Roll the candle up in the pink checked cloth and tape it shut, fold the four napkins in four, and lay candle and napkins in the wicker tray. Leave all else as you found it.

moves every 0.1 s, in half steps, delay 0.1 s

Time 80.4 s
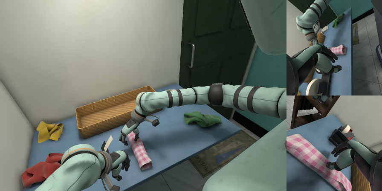C534 R475634361500600500407500462030t513519604i518562605m503561605e568590377 L473618317500600500458500409020t513477604i518444605m503445605e429579231

R501500499
Rt500497501
Rt500497500
Rt500496500
hold
Rt500496500
R504496499
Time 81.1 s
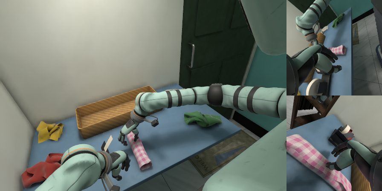C534 R474634361500600500407500463031t513518604i518562605m503561605e567590377 L473618317500600500458500409020t513477604i518444605m503445605e429579231

R504494499
R503492500
R503490500t500501500
R504488499
R504488499
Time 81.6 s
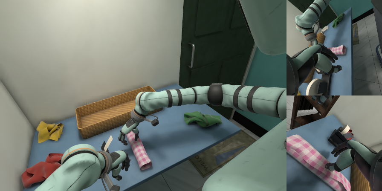C534 R474633361500600500407500463034t513515604i518562605m503561605e568589377 L473618317500600500458500409020t513477604i518444605m503445605e429579231

R504490499t500501500
R503492500
R503494500
hold
hold
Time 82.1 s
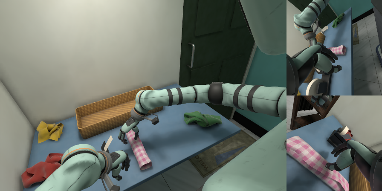C534 R475631361500600500407500462032t513517604i518562605m503561605e568588378 L473618317500600500458500409020t513477604i518444605m503445605e429579231

R503488500499500504500t500503500i500498500m500497500
R503478500496500510500m500499500
R503470497494498514500t500509498i500494499m500497499
R501462496493496518500t500501500i500499500m500499500
R500462500491496520500t500507499i500496500m500497500
